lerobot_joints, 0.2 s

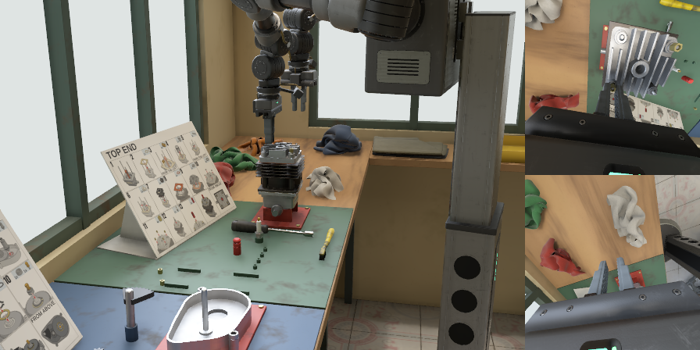R joints 102 41 -118 109 -69 3 62, 491 -309 1083, 0 0 -100, -100 -7 0, 18. L joints 102 -13 -128 87 -50 14 -160, 474 -39 1036, -1 1 -100, -14 99 1, 9. Torso joints 916. Base. Camera -261 1545 1435, 41 -87 -28, -90 -43 -1
{"right_j1.pos": 102.3, "right_j2.pos": 41.4, "right_j3.pos": -117.7, "right_j4.pos": 108.9, "right_j5.pos": -69.0, "right_j6.pos": 2.7, "right_j7.pos": 61.7, "right_grip.pos": 16, "left_j1.pos": 102.1, "left_j2.pos": -13.5, "left_j3.pos": -127.9, "left_j4.pos": 87.2, "left_j5.pos": -50.2, "left_j6.pos": 14.2, "left_j7.pos": -160.4, "left_grip.pos": 8, "t1.pos": 915.8, "forward.pos": 0.0, "left.pos": 0.0, "turn_left.pos": 0.0}

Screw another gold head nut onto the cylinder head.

{"right_j1.pos": 102.3, "right_j2.pos": 41.5, "right_j3.pos": -117.7, "right_j4.pos": 108.9, "right_j5.pos": -68.9, "right_j6.pos": 2.7, "right_j7.pos": 61.6, "right_grip.pos": 16, "left_j1.pos": 102.1, "left_j2.pos": -13.3, "left_j3.pos": -127.7, "left_j4.pos": 87.4, "left_j5.pos": -50.1, "left_j6.pos": 13.7, "left_j7.pos": -159.8, "left_grip.pos": 22, "t1.pos": 915.9, "forward.pos": 0.0, "left.pos": 0.0, "turn_left.pos": 0.0}
